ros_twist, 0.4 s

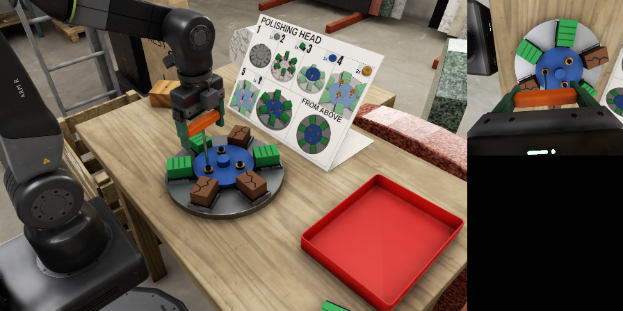R 394 -61 161, 0 0 -100, 98 17 0, 95. Base. Camera 67 -642 631, 44 63 -64, 79 -61 -6

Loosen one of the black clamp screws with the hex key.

twist: {linear: {x: 0.000, y: -0.001, z: -0.007}, angular: {x: 0.00, y: 0.00, z: -1.94}}
gripper: {position: 0.085}
cmd_vel: {linear: {x: 0.000, y: 0.000}, angular: {z: 0.000}}
